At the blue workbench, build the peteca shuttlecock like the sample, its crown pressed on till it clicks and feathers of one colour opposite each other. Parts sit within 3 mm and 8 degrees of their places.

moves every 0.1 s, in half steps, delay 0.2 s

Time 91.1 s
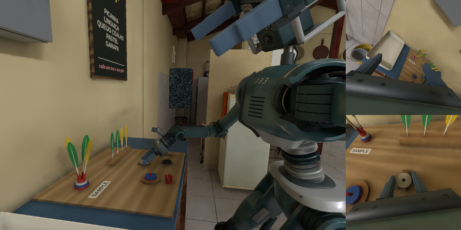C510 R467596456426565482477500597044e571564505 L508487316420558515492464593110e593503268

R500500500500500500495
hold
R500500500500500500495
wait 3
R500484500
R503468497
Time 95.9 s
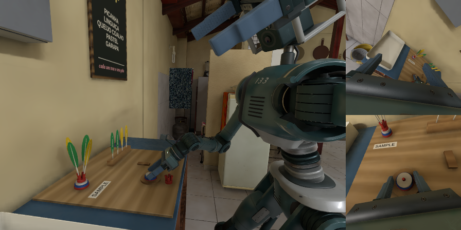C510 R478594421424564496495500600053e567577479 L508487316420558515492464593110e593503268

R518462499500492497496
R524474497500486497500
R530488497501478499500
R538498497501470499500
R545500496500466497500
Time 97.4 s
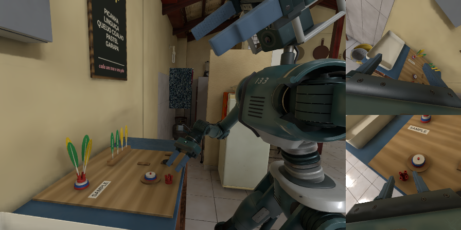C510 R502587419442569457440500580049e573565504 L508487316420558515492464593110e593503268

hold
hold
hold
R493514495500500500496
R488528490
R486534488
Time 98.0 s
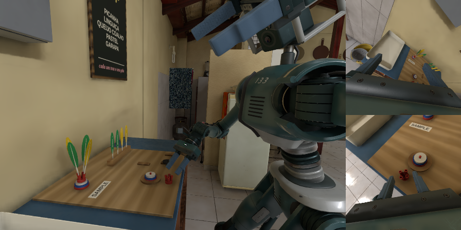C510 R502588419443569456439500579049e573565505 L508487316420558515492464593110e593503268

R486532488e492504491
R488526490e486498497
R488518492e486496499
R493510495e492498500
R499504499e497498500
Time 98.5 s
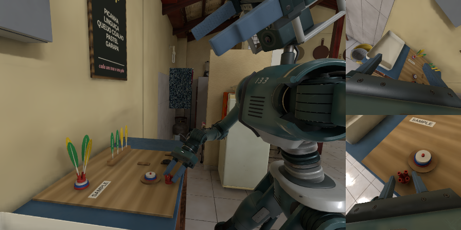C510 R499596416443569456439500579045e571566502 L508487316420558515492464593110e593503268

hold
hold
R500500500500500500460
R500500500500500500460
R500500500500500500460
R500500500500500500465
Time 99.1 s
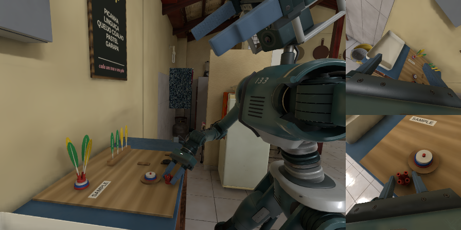C510 R498597415443569456439500579044e570566502 L508487316420558515492464593110e593503268

hold
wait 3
R500486500
R500470500
R499458501
R497456506
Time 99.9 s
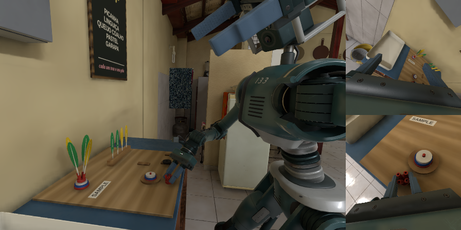C510 R498596415443569456439500579029e569566502 L508487316420558515492464593110e593503268

R490468512
R481484520
R467494533500502500500
R459496541500504500500
R463498539
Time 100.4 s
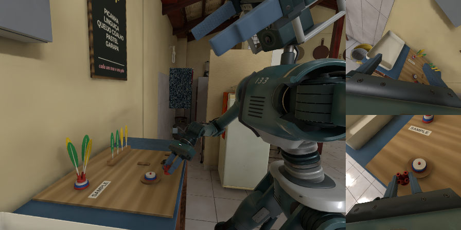C510 R496588418442569456439500579029e566562504 L508487316420558515492464593110e593503268

R473498527499502501500
R487498515
R494498505
hold
hold
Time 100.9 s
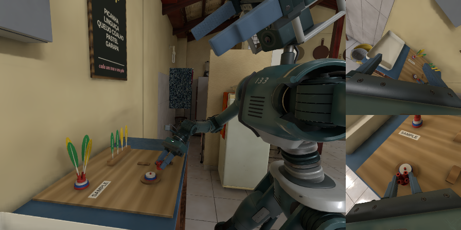C510 R488587426441569457441500581029e565558508 L508487316420558515492464593110e593503268

hold
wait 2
R486502491
R471502483
R460502477
R459504478501500499500e459492478
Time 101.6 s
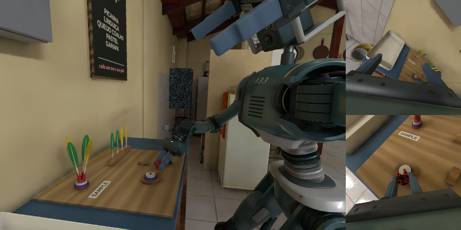C510 R485588424441569457441500581029e563558506 L508487316420558515492464593110e593503268

R470510484e468490486
R485512492
R497516497
R500516500
hold
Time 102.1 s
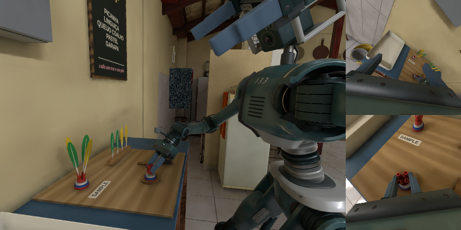C510 R479590420442569457441500581029e557557502 L508487316420558515492464593110e593503268

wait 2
R500508500
R500516500
R499522501500500500500
R499528501e499498501
R499534501e494494503
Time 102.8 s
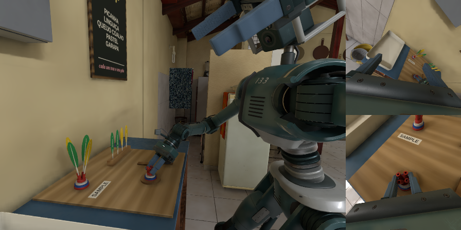C510 R479591420441568457441500581029e558558502 L509487316420558515492464593110e593503268

R497538500e493496498
R497540500e496502496
R497538500
R499530501
R499520501
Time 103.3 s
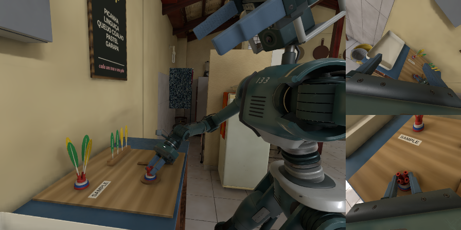C510 R479592420439566456441499580029e557556504 L509487316420558515492464593110e594503268

R500510500
R500502500
R500496500
R500492500
R500492500
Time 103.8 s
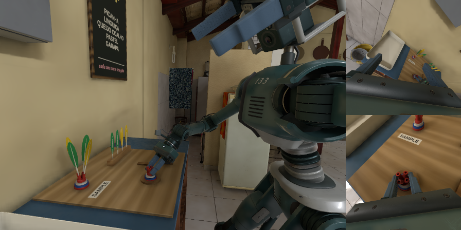C510 R479592420441568457441500581029e556555504 L508487316420558515492464593110e593503268

hold
hold
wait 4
R500504500
R500508500
hold
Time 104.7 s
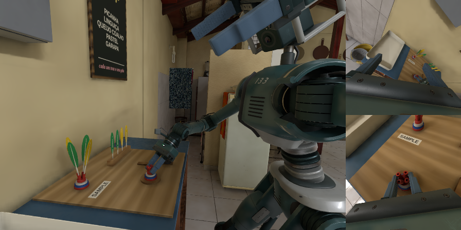C510 R479591421441569457441500581029e555555504 L508487316420558515492464593110e593503268

hold
hold
R500500500500500500517
hold
hold
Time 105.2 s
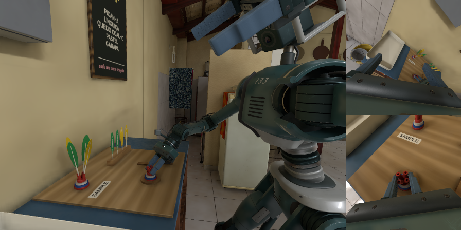C510 R479592421441569457441500581030e556555504 L508487316420558515492464593110e593503268

hold
hold
hold
R507484505
R512466508
R512454513500502500500
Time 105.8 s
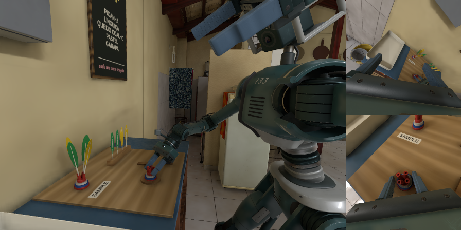C510 R479591421441569457441500581046e556555504 L508487316420558515492464593110e593503268

R508454515500506500476
R494466517501516501500
R478482517500524503500
R465490521498532504500
R461492525498536504500
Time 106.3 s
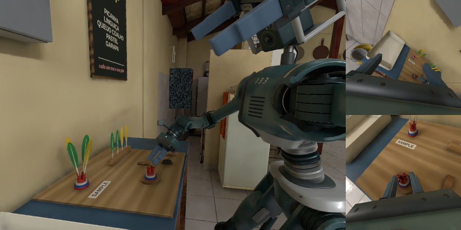C510 R480581424438569462447499585029e556552507 L508487316420558515492464593110e593503268

R461490525501538504500e489522467
R461490525501538504500
R461490525501538504500
R459490526500538506500
R459492526500538506500
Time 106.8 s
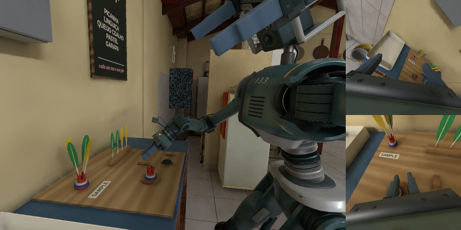C510 R470579431426566484477498597022e553556500 L508487316420558515491464593110e593503268

R462494527501538504500
R462498527501538504500
R461502525500538506500
R459508526500538506500
R459510526501538504500
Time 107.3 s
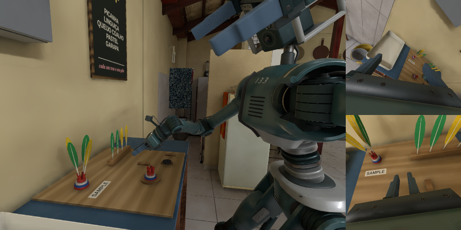C510 R458578438423562513515497599022e546559488 L508487316420558515491464593110e593503268

R462514527501540504500
R461516525500538506500
R461518525500538506500
R462518527501538504500
R463516525501538504500
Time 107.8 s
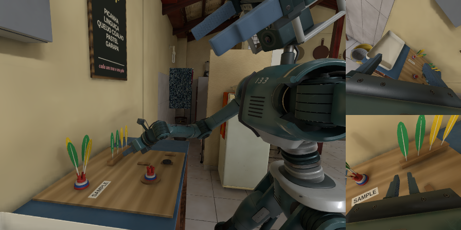C510 R448582445430559540548498588022e539558475 L508487316420558515491464593110e593503268

R465516524500538506500
R465514521498534504500
R468516518500528503500
R470516514501518501500
R470516509501508501500
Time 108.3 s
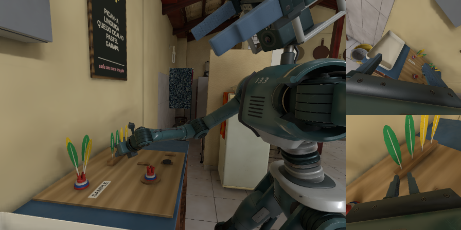C510 R439586451443556560573500569022e532552459 L508487316420558515491464593110e593503268

R480510505
hold
R500502500
hold
hold
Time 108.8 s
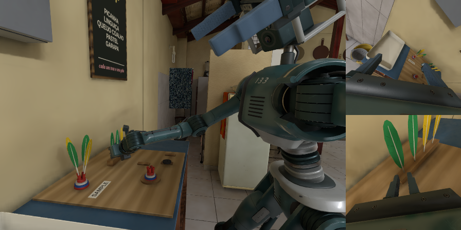C510 R435588452445556563575500566022e530548454 L508487316420558515492464593110e593503268

hold
R494504508500500500495
R488510516
R484512520
R484512518
R487510515
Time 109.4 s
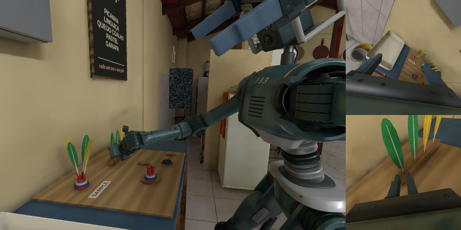C510 R433590454445556563575500566017e529547453 L508487316420558515492464593110e593503268

R491506511
R495502507
R497502503
hold
R500502500500500500495
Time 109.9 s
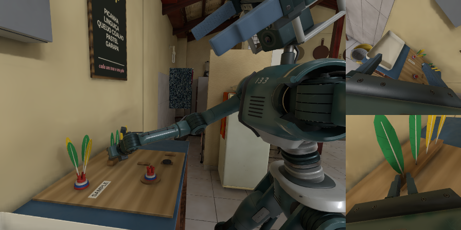C510 R431591457445556563575500566017e528545452 L508487316420558515492464593110e593503268

hold
R500502500499500499495
R500502500499500499497
hold
R500502500500500500497
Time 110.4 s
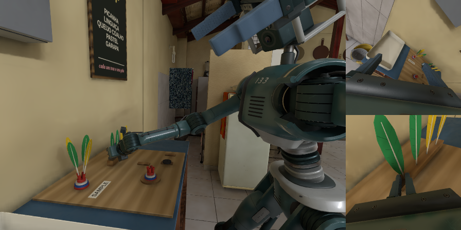C510 R430591457445556562575500566008e528544452 L508487316420558515492464593110e593503268

hold
hold
hold
R500502500500500500497
hold
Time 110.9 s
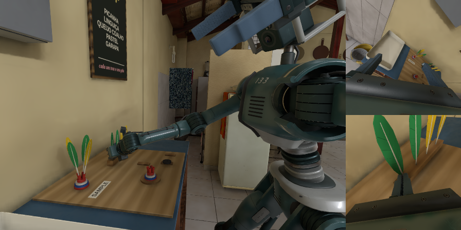C510 R431591458446556563575500566003e528544452 L508487316420558515492464593110e593503268

hold
R499484499499500501505
R499464499
R501448499500498500500
R504448496501496499500
R513464488501488499500
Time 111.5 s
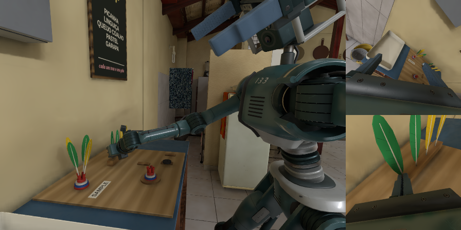C510 R431587457446556562575500566003e528545455 L508487316420558515492464593110e593503268

R521480478503480497500
R531492474504470496500
R537492466504466496500
R541492462503464494500
R541492462505462493500
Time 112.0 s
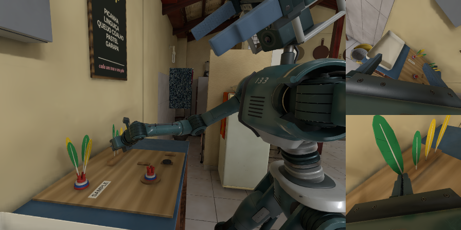C510 R435580453438556555565497576003e531550464 L508487316420558515492464593110e593503268

R541492462506462495500
R543492461504462496500
R543492461504462496500
R543492461505462493500
R543494461505462493500
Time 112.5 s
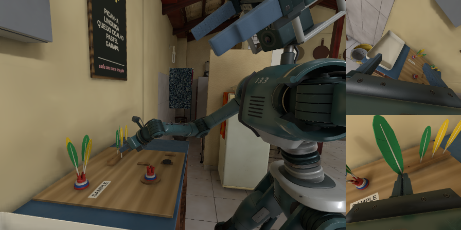C510 R446578443426558534536492593003e539556477 L508487316420558515492464593110e593503268

R544492460503462494500
R546494461504462496500
R546492461506462495500
R546492461505462493500
R546492461503462494500
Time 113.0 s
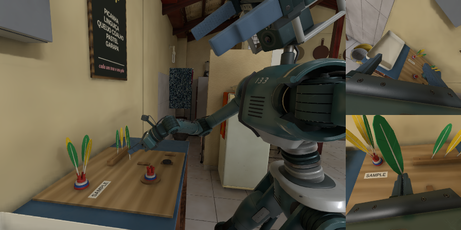C510 R457575433421560510502487599003e544557487 L508487316420558515492464593110e593503268

R546492461504462496500
R547492462504462496500e509494522
R547492462505462493500
R548494461505462493500
R541494468504468496500
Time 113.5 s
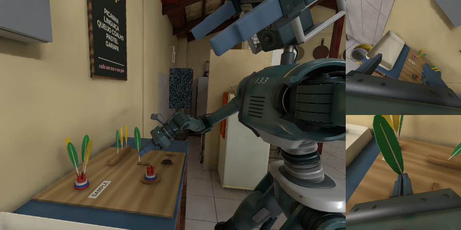C510 R469573423425564486468484593003e547555494 L508487316420558515492464593110e593503268

R535498473502474496500
R522508485502484496500
R512516495501490499500
hold
R501506501
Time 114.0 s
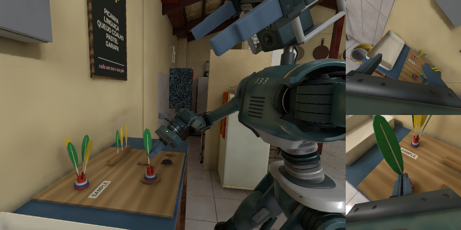C510 R479573416433568469445483582003e547552498 L508487316420558515492464593110e593503268

hold
hold
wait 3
R498504504
R498510507
R498512507
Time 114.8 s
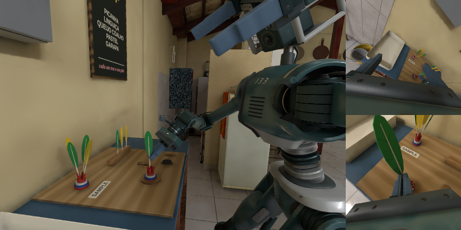C510 R480574416434568468443483580003e548553499 L508487316420558515492464593110e593503268

R500512503
R500512503
R500514503
hold
R501504501
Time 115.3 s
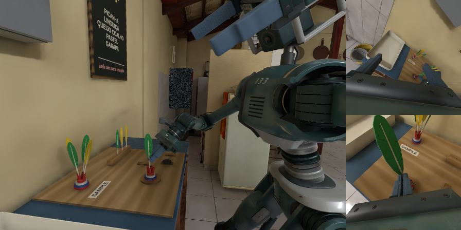C510 R480578417434568468443483580003e550554500 L508487316420558515492464593110e593503268

hold
R500500500
hold
R499506501500498497500
R500512503502496496500
R500514503502496496500
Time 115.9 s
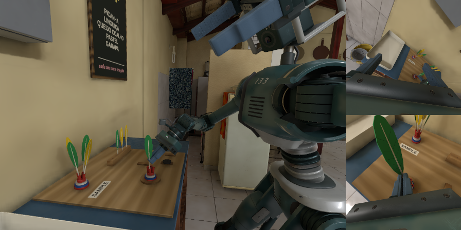C510 R480579417434568468443483580003e550554500 L508487316420558515492464593110e593503268

R500514503503496497500
hold
hold
hold
R500500500499500499511
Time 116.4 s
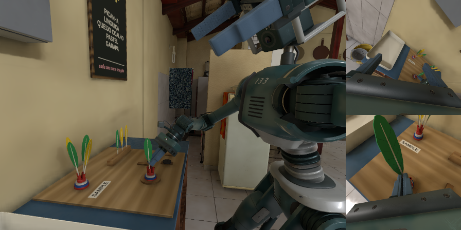C510 R480582418437570467440483578003e550553501 L508487316420558515492464593110e593503268

hold
R500500500500500500500
R500500500
hold
hold
R512496508
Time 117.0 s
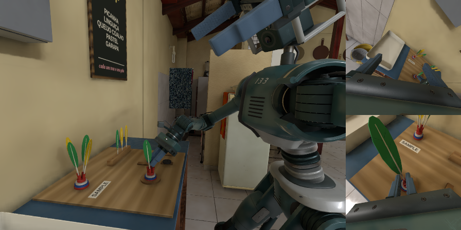C510 R480582418437570467440483578014e550553501 L508487316420558515492464593110e593503268

R526492520
R535490536
R532490544499502501508
R509496554496508501500e539494537
R479502563494514503500e535494530
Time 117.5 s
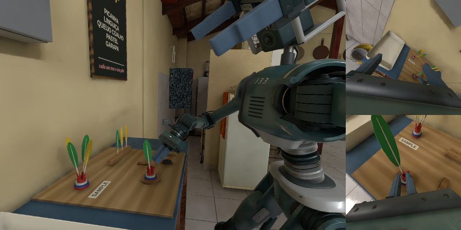C510 R485580423437570467440483578014e553552505 L508487316420558515492464593110e593503268

R453508576493518504500e529490525
R438510584491520505500e524488524
R435510586490520504500e520490519
R437510588490522504500
R437510588490522504500
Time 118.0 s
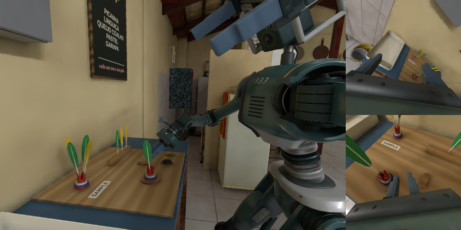C510 R476581441431566472452487587022e562549513 L508487316420558515492464593110e593503268

R437512588491522505500
R435510589491522505500
R437510588490522504500
R435508586491522505500
R437510585491520505500
